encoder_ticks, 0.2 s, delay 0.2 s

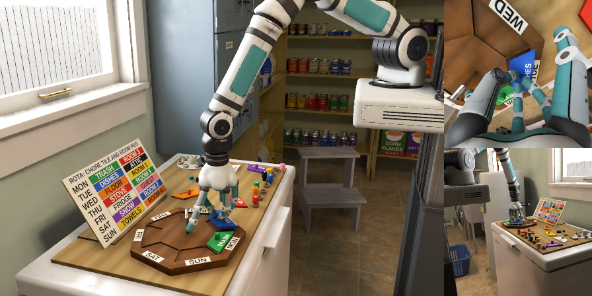R joints -40 55 95 0 30 -134, 482 352 63, 0 0 -100, -99 10 0, 8, tips 0 -12 146, 90 -29 145, 8 11 147, -7 9 147, -98 -32 142. Torso joints 861. Base. Camera 162 1226 568, 31 -89 -32, -94 -33 -1
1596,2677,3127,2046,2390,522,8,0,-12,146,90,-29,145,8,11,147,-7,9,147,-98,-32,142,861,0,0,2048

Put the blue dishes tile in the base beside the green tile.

1595,2694,3109,2045,2390,529,0,0,-1,140,89,-29,145,2,3,142,0,0,141,-100,-32,140,861,0,0,2048
